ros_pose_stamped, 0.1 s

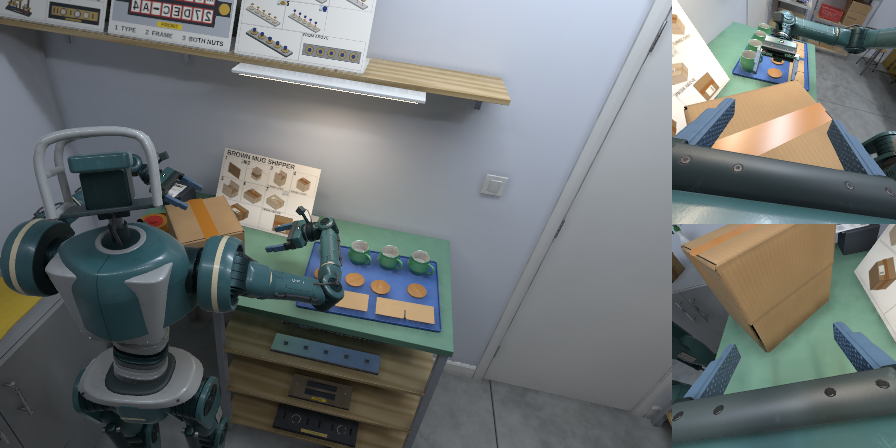R 498 -270 143, 11 91 -41, 99 -12 -1, 110. L 505 9 286, -11 -91 -41, -99 12 0, 109. Base. Camera -691 -434 1104, 81 -3 -59, 3 -99 10
right_pose: {position: {x: 0.4982, y: -0.2699, z: 0.1433}, orientation: {x: -0.629, y: -0.556, z: -0.405, w: 0.363}}
right_gripper: {position: 0.1100}
left_pose: {position: {x: 0.5049, y: 0.0091, z: 0.2857}, orientation: {x: 0.556, y: -0.627, z: 0.361, w: 0.409}}
left_gripper: {position: 0.1093}
base: {forward: 0.0000, left: 0.0000, turn_left: 0.000}

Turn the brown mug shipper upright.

right_pose: {position: {x: 0.4976, y: -0.2699, z: 0.1437}, orientation: {x: -0.628, y: -0.556, z: -0.406, w: 0.362}}
left_pose: {position: {x: 0.5042, y: 0.0089, z: 0.2860}, orientation: {x: 0.556, y: -0.627, z: 0.360, w: 0.409}}
base: {forward: -0.0080, left: -0.0310, turn_left: 0.086}
